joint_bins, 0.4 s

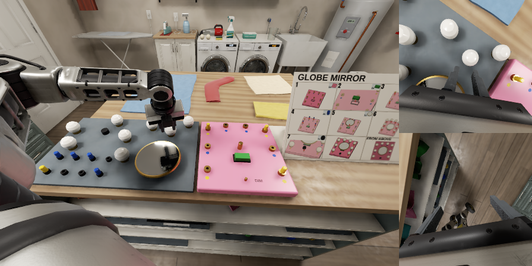R joints 124 110 -119 137 -103 95 -122, 273 -402 1015, 15 -8 -98, -50 -87 0, 110. L joints 89 69 -98 118 65 -85 96, 429 339 989, 25 24 -94, 70 -71 0, 30. Torso joints 472. Base. Head 28 43. Camera 113 39 1350, 65 34 -68, 47 -88 0

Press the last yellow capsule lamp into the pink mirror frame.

128 128 128 128 128 128 128 255 122 187 132 158 125 118 152 70 128 128 128 128 128 128
